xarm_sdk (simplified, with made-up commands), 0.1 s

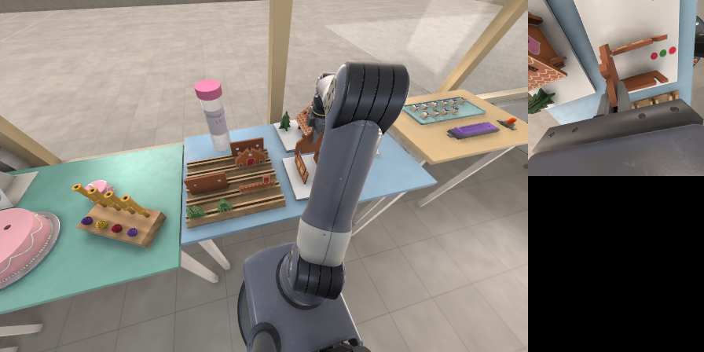R 516 -204 171, 0 -1 -100, -100 4 0, 8. Base. Head -14 53. Camera 13 135 668, 58 -14 -80, -24 -97 0
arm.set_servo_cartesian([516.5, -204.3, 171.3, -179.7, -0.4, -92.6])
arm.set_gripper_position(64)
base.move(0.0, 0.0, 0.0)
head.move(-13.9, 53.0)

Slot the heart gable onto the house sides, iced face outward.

arm.set_servo_cartesian([517.2, -204.4, 165.7, -179.7, -0.4, -92.5])
arm.set_gripper_position(42)
base.move(0.0, 0.1, 0.0)
